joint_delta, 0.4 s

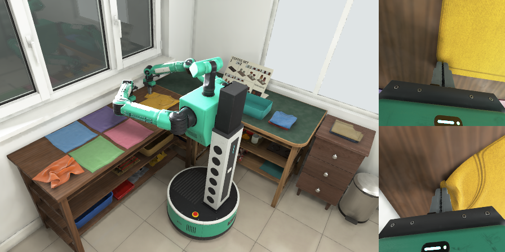R joints 98 14 -124 47 -61 72 -63, 793 -188 774, 1 0 -100, -100 1 -1, 2. L joints 88 18 -96 66 91 -83 -41, 721 91 774, 0 -1 -100, -100 -1 0, 3. Torso joints 480. Base. Camera -759 1210 1963, 49 -63 -60, -76 -64 5

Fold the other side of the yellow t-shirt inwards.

R512506502512500508504498 L502502501504501497502503 B500500500
